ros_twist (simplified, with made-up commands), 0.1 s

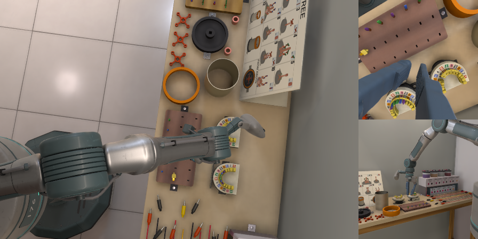R 645 229 88, 0 6 -100, 69 72 4, 15. Base. Camera 559 135 1301, 0 13 -99, 99 13 1

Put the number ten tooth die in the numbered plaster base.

twist: {linear: {x: -0.043, y: -0.043, z: -0.006}, angular: {x: -0.24, y: 0.10, z: 0.66}}
gripper: {position: 0.015}
cmd_vel: {linear: {x: 0.000, y: 0.000}, angular: {z: 0.00}}
